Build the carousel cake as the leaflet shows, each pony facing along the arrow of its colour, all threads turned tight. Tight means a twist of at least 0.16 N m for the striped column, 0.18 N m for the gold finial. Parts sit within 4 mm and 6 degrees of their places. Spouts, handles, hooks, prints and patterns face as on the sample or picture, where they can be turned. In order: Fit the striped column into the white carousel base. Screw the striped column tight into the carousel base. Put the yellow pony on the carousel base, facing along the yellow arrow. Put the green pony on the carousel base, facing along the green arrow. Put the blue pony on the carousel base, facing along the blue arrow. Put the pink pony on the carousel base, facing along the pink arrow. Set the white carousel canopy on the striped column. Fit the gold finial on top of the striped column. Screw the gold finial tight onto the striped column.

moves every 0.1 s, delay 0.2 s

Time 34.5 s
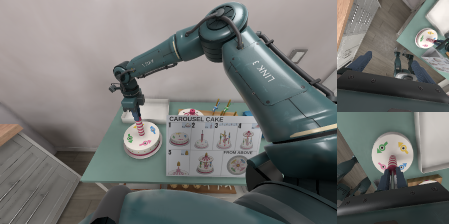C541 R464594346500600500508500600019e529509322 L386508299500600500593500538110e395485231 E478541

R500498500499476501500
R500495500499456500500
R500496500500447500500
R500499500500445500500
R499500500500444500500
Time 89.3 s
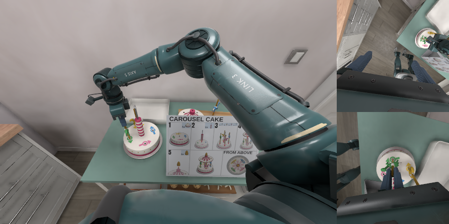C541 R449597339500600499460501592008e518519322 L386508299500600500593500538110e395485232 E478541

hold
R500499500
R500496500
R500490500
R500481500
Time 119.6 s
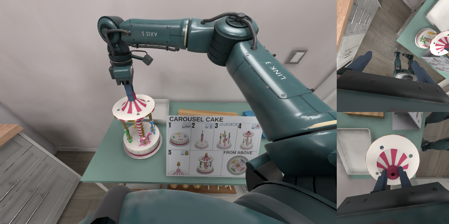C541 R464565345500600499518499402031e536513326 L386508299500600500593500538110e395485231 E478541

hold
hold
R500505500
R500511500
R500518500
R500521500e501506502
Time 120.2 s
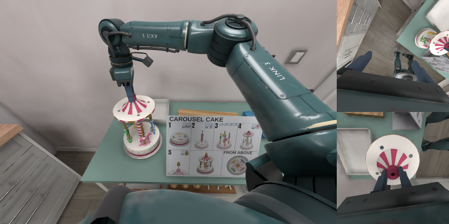C541 R464568345500600499518499402031e536515326 L386508299500600500593500538110e395485231 E478541

R500521500e501506502
R500519500e501508503
R500515500e501506502
R499510500
R499509500
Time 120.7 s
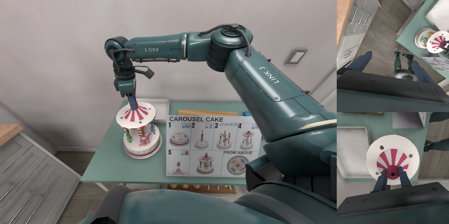C541 R464578345500600499519499402031e536518328 L386508299500600500593500538110e395485231 E478541

R499509500
R499508500
R499506500
R499503500
hold
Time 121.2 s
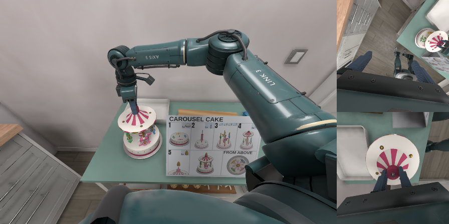C541 R464583345501600499518499402031e536520328 L386508299500600500593500538110e395485231 E478541

R499503500
hold
R499503500500501500513
hold
R500502500500500500500
hold
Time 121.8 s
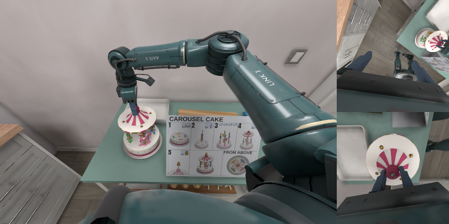C541 R464584345501600499518499402044e536520328 L386508299500600500593500538110e395485231 E478541

R500499500
R500496500
R500491500
R501484500
R504479500500499500500
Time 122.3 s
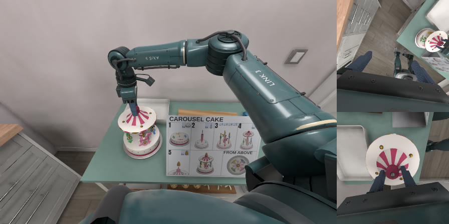C541 R464582345500600499518499402044e536520328 L386508299500600500593500538110e395485231 E478541

R513481502500497500500
R524487504500495500500
R536498506500492500500
R546508507500490500500
R552514507499489500500
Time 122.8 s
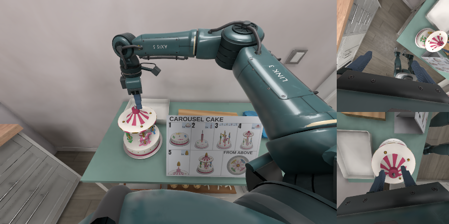C541 R474574347500600500526500403044e546516329 L386508299500600500593500538110e395485231 E478541

R554517508499488500500e550508498
R556519508500487500500e551508494
R557518509500487500500
R556518508500488500500
R555518508500488499500
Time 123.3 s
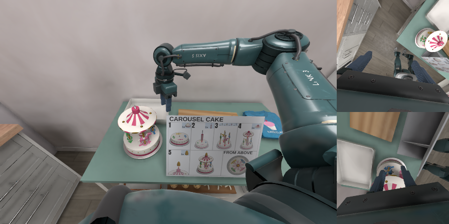C541 R504583351500600500547500412044e574522327 L386508299500600500593500538110e395485231 E478541

R554517508500488499500
R554517508499488500500
R555517508499488500500
R555518508500488500500e534511476
R555518509500487500500
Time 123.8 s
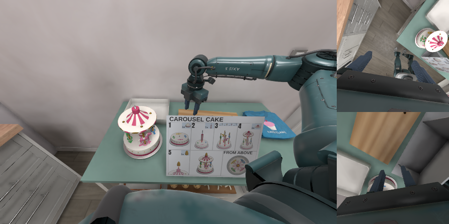C541 R534593355500600500566500425044e598530316 L386508299500600500593500538110e395485231 E478541

R556517509500487500500
R556518508500488500500
R555518508500488500500
R554517509500488500500
R554517509500488500500
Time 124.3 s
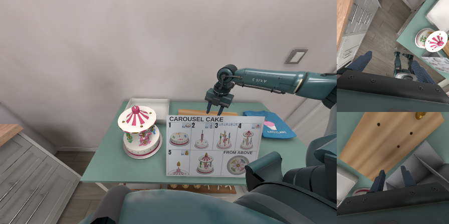C541 R565603360499600500582500442044e612537303 L386508299500600500593500538110e395485231 E478541

R554517509500487500500
R553517508500487499500
R548516507501489499500
R542513507501491500500
R530509505500493500500
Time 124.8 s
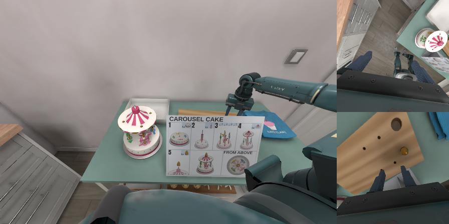C541 R594612364500600500592500462044e618541295 L386508299500600500593500538110e395485231 E478541

R518506503500495500500
R508503501
hold
hold
hold
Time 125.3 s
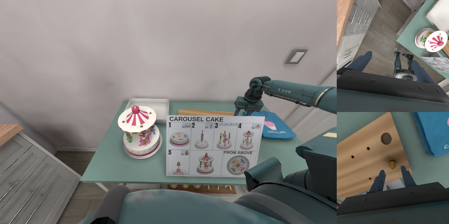C541 R603615365500600499595500469044e618541294 L386508299500600500593500538110e395485231 E478541

hold
R499504500
R499510500
R499517500
R499522500e496500507
R500524500e496500508
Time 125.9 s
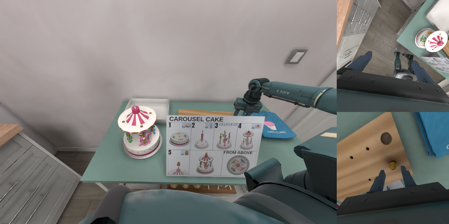C541 R603619365500600500595500469044e618542295 L386508299500600500593500538110e395485231 E478541

R500523500e496501508
R500517500e497501506
R500511500500500500477
R500506500
hold
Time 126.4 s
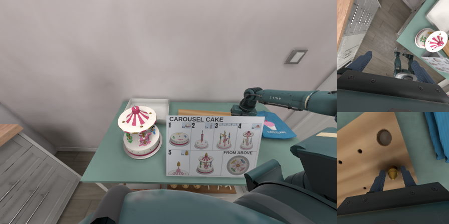C541 R603630365500600499595500469044e615542299 L386508299500600500593500538110e395485231 E478541

hold
hold
hold
R500499500500500500494
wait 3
R500496500
